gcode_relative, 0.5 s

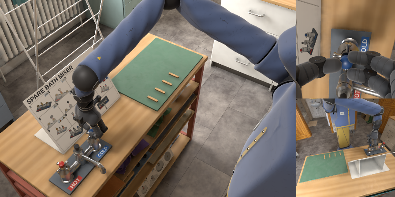R 764 137 136, 9 -5 -99, -99 6 -9, 8, tips 0 -18 159, 15 13 161, -15 13 160. Base. Camera 175 694 1192, 33 -58 -74, -88 -48 -1

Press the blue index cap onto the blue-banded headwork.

G91 G1 X0.5 Y0.1 Z-9.4 A0.0 B0.0 C0.0 S0.0
